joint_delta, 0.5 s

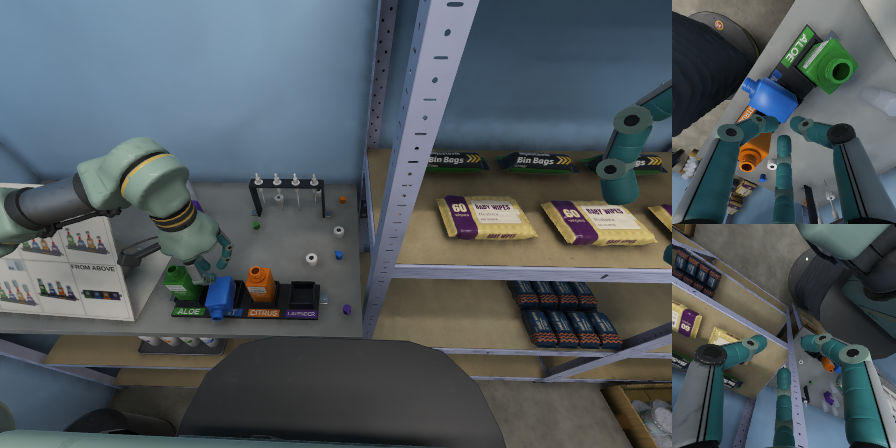R joints -29 130 89 124 -79 131 119, 228 -219 1315, 0 0 -100, -8 100 0, 45, tips 0 -31 147, 26 15 146, -26 15 146. L joints 73 58 -71 131 -137 122 99, 371 261 983, 0 0 -100, 34 94 0, 17, tips 0 17 147, 14 -8 147, -14 -8 146. Torso joints 411. Base. Camera 102 3 1443, 65 2 -76, 4 -100 0

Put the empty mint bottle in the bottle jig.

R500500500500500500500501i500500500m500500500 L530516433519526435177548t500523500i521488500m479488500 B500500500
